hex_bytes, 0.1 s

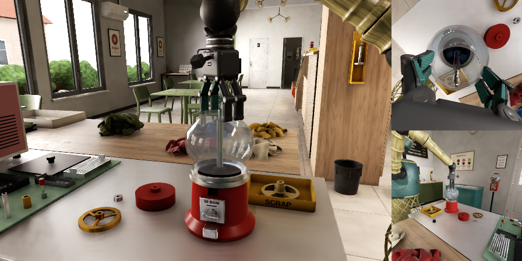R 57 126 677, 1 100 0, -43 0 90, 98. Base. Camera 415, 0 24 97, 100 2 0

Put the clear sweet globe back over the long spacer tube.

7FE7FC8108008008003BF800800800
